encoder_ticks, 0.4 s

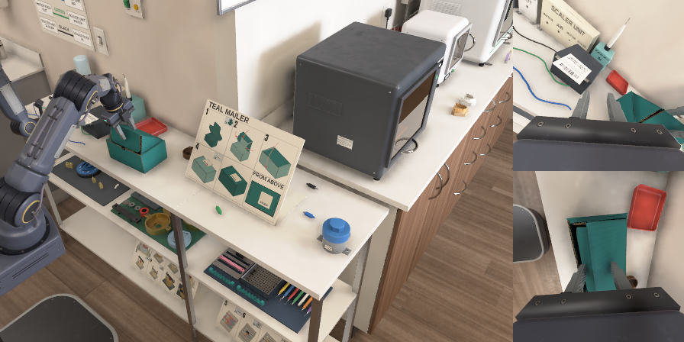R joints -15 51 15 77 -44 56 -44, 578 -10 996, 25 1 -97, 97 6 25, 46. L joints -13 39 -18 135 6 -58 21, 510 206 977, 90 3 -43, 26 -84 48, 32. Torso joints 566. Base. Camera -254 -1287 1937, 62 49 -62, 62 -79 -1
1873,2630,2224,2929,1542,2682,1545,46,1901,2494,1847,3583,2111,1384,2290,32,566,0,0,2048

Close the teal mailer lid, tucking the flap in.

1844,2599,2174,3031,1465,2561,1645,50,2006,2458,1882,3573,2029,1431,2426,32,566,0,0,2048
